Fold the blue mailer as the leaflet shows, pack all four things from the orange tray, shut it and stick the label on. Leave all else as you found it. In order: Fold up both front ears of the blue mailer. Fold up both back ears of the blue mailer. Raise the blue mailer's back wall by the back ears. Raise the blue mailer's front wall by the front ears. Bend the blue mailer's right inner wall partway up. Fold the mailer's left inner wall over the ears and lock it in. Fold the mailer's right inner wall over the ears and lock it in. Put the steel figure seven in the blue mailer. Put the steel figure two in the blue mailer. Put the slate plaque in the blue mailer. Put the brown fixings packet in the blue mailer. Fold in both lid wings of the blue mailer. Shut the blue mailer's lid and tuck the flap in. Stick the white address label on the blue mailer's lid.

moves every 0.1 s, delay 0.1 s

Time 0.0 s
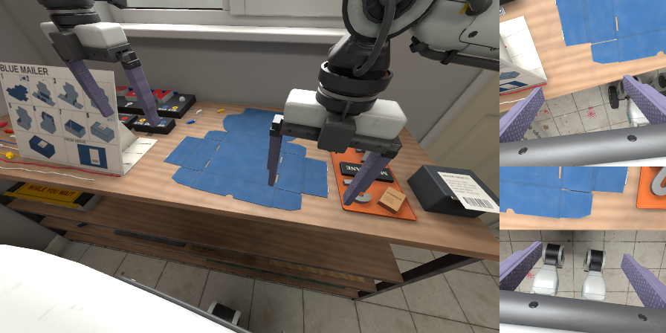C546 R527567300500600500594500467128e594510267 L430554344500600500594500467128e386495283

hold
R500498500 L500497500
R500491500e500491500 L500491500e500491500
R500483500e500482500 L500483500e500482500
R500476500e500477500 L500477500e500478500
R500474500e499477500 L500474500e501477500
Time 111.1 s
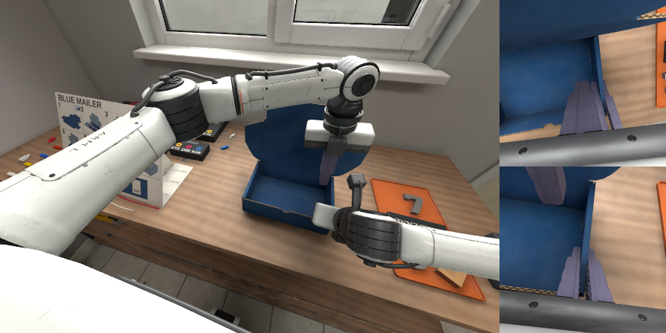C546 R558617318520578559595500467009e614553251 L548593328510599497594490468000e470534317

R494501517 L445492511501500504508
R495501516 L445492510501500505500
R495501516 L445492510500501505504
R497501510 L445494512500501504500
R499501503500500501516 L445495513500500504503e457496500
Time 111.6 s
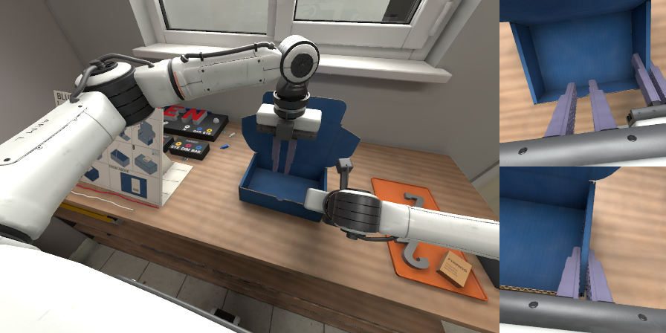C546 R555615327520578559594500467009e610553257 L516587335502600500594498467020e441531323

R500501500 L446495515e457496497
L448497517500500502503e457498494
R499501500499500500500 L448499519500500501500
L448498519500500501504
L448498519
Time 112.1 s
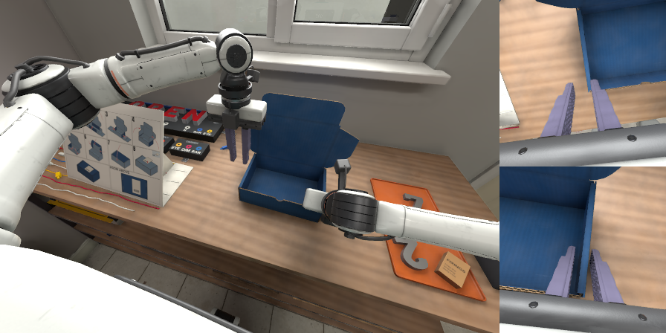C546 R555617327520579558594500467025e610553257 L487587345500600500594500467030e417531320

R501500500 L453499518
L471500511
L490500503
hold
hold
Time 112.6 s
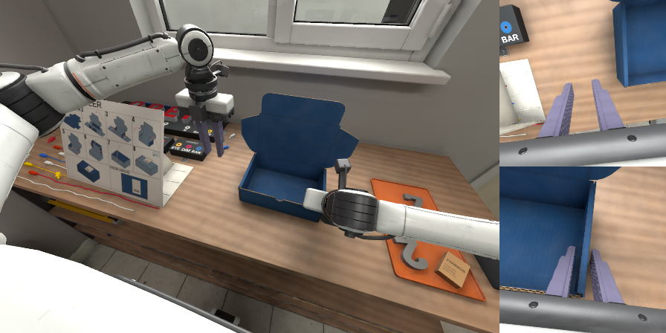C546 R555617327520579558594500467025e610553257 L474586350500600500594500467030e408532317

L500501500500500500500
hold
R497491493
R493474480
R491462472
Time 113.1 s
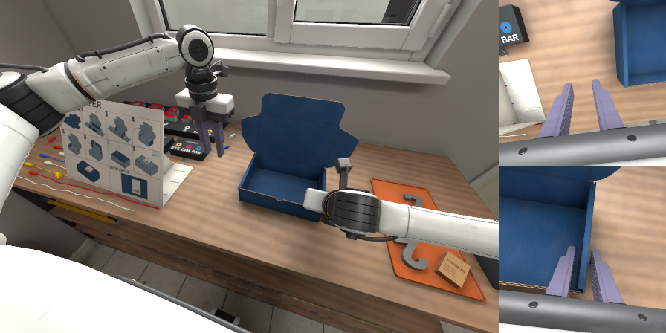C546 R554611323520579558594500467025e610551257 L474586350500600500594500467030e408532316

R492461471
R498468476499501500503
R508477485497503501500
R521487495494504503507
R535496503492506505500
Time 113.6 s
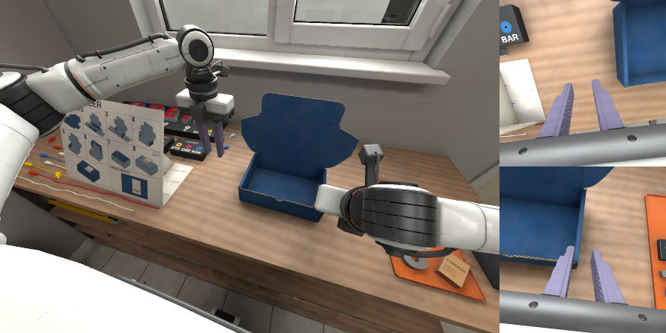C546 R554597312520580556594501465032e613544256 L474586350500600500594500467030e408532317

R546500508491507506505
R550502510490507506500
R551503511490507506506
R551504511490508506500
R551505510490508506505
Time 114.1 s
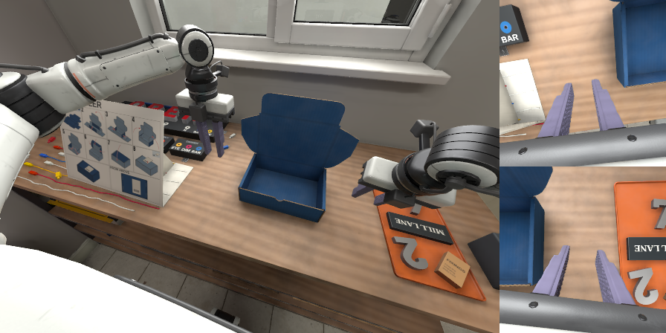C546 R583597317516592536587504451043e624541239 L474586350500600500594500467030e408532317

R551505510490508506500
R551505510490508505505
R550505510490507505500
R550505511490507506506
R551505511490508506500
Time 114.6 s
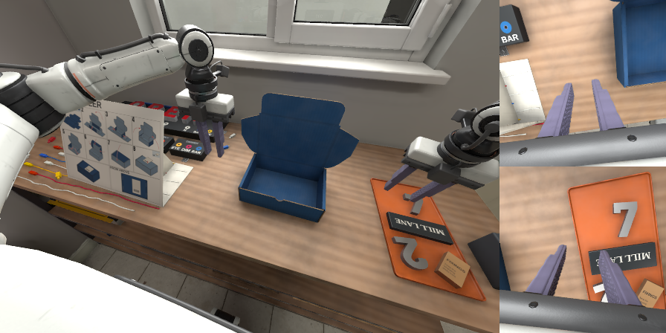C546 R610600323507599515579504439059e623540240 L474586350500600500594500467030e408532317

R548505510491508504505
R542504509492507503500
R537503508493506503500
R525502505495504502500
R511501502
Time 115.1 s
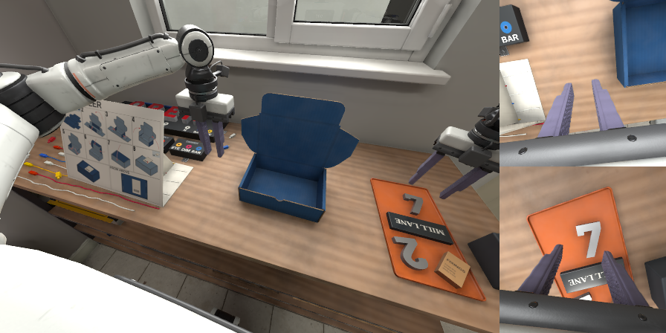C546 R630602326499600501571501430064e617539251 L474586350500600500594500467030e408532317

hold
hold
R501517502503500497500
R502533502505500495500
R502537501504500496500
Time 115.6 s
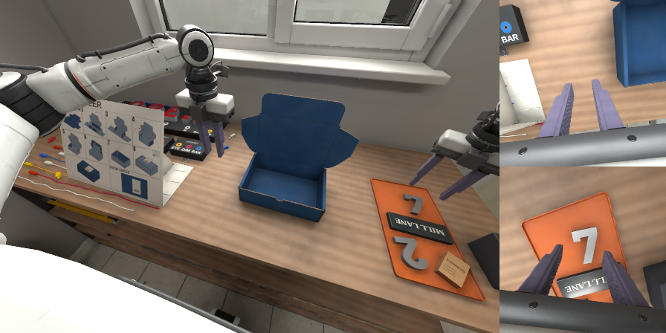C546 R632609327503600504571500430064e617542251 L474586350500600500594500467030e408532317

R502531502503500497500
R500526502
R500521500
R500512500
R500504500
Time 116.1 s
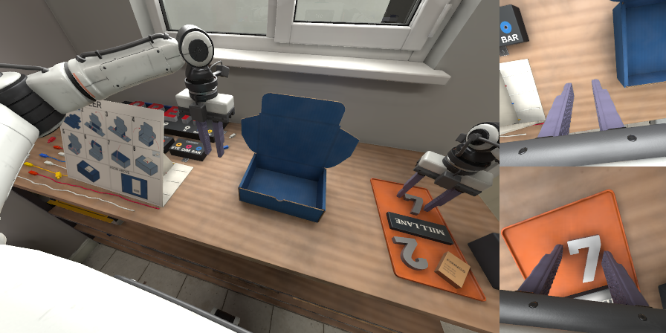C546 R632622327506600506571500430064e617548249 L474586350500600500594500467030e408532317

hold
R500500500500500500495
hold
hold
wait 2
R500500500500500500495
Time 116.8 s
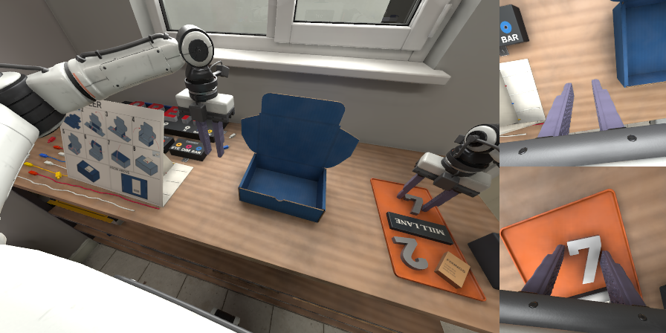C546 R633622327506600506571500430059e617548249 L474586350500600500594500467030e408532317

hold
R500500500500500500495
hold
R500500500500500500495
hold
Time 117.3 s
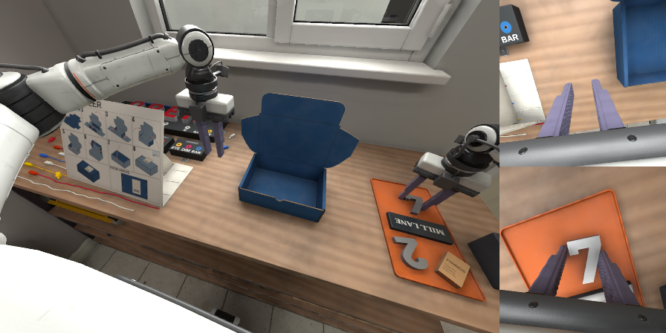C546 R632622327506600506571500430047e617548249 L474586350500600500594500467030e408532317

R500500500500500500495
hold
R500500500500500500495
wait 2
R496478500
R489456501
R477451503
R468462504500500500500 L500500500
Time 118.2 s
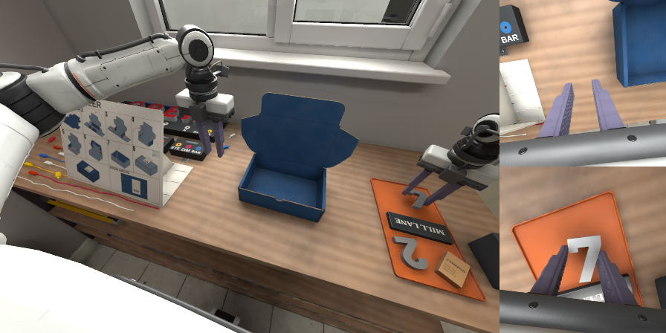C546 R629610328506600507571500430047e618542249 L474586350500600500594500467030e408532317

R477480503
R492494500
hold
R500500500
R496499500
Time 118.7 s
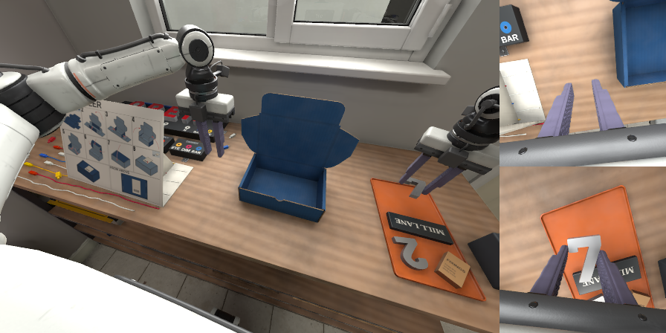C546 R621602329506600506571500430047e618540249 L474586350500600500594500467030e408532317

R478496496
R458493491
R448491488
R447491488
R447491489
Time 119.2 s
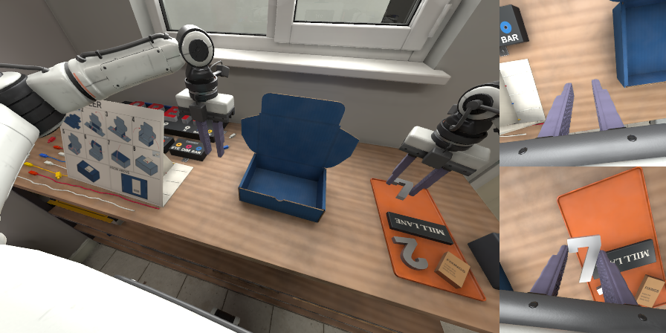C546 R603599325507600507571500430047e618540249 L474586350500600500594500467030e408532317

R446492490
R446493495
R446494500
R446495506
R447497512
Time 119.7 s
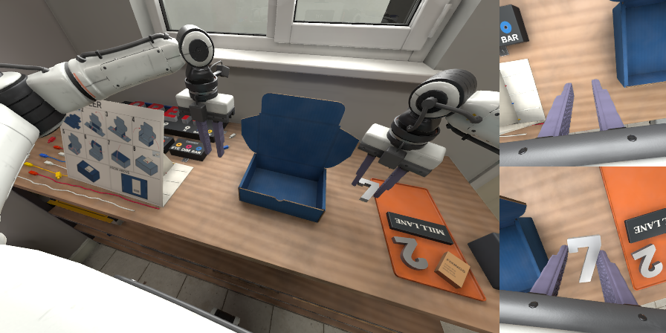C546 R574596323507600506571500430047e610539259 L474586350500600500594500467030e408532317

R448499516500501501500
R449499519
R450499520
R450500520
R450500520
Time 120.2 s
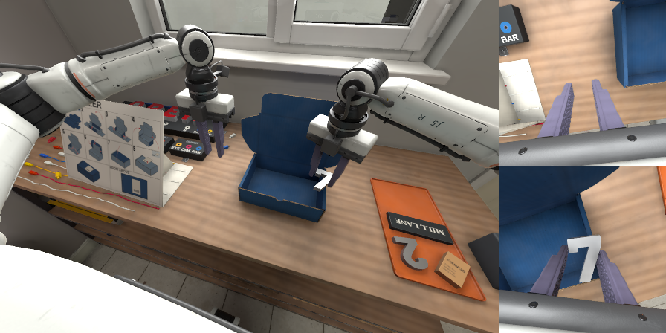C546 R549595332506600506570500429047e594538272 L474586350499600500594500467030e408532317

R450501521
R454504519501500500500
R461510516
R474523511
R486537506
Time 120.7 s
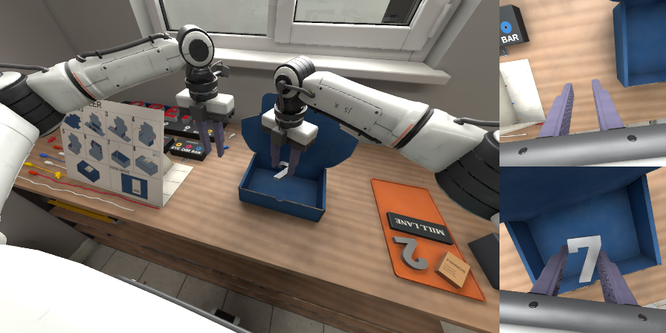C546 R522598343506600506570500429047e566538283 L474586350500600500594500467030e408532317

R495547503
R499549501
R500538500
R500523500500500500512
R500510500
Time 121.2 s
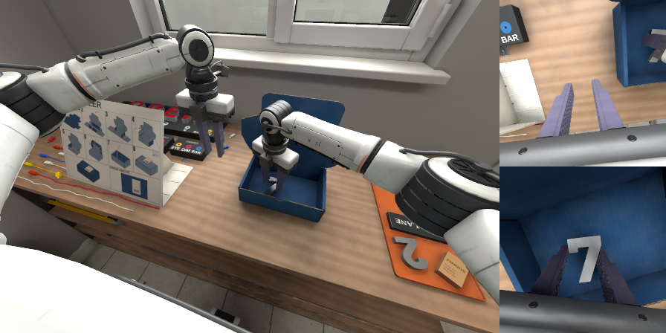C546 R519621344506600506570500429047e563549282 L474586350500600500594500467030e408532317

R500503500
hold
hold
hold
R499477498
R497454497
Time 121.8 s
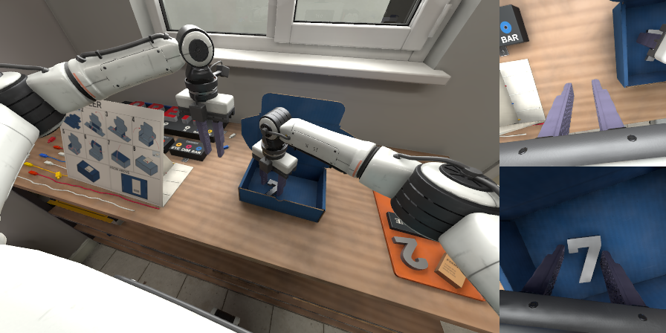C546 R519622344506600506570500429059e563549282 L474586350500600500594500467030e408532317

R497447496
R500453495500501500503
R509465491500502500500
R519478486499503501507
R531490480499504501500
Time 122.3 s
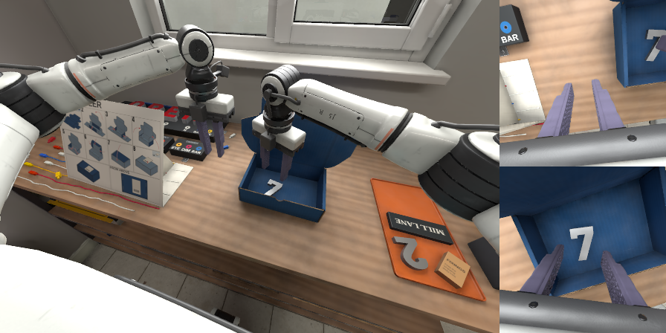C546 R521597340506600507569501428066e571536282 L474586350500600500594500467030e408532317

R541497475499506501505
R546500472498506501500
R547501472498506501504
R547501472499507501500
R547501471498507501505
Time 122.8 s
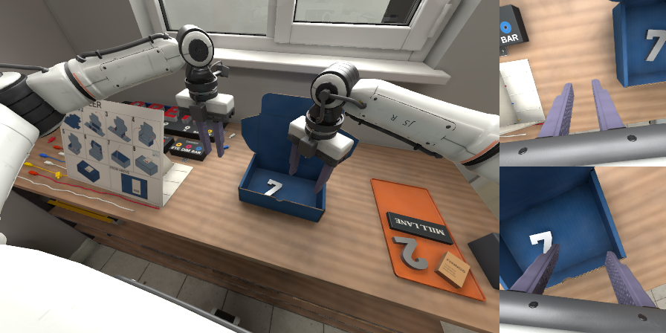C546 R544596326505600505561501421075e598538270 L474586350500600500594500467030e408532317

R547501471498507501500
R547501471498507501505
R547502471498506501500
R546503472498506501504
R546505472499507501500
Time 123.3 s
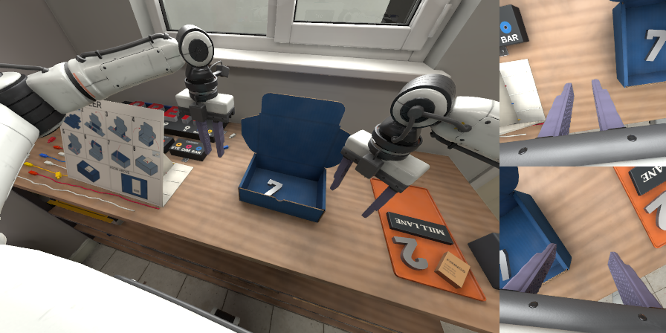C546 R569596310503600503550501414089e618540250 L474586350500600500594500467030e408532317

R546507472499507501505
R546508472498506501500
R546509472498506501505
R546510472499507501500
R543509474499506500500
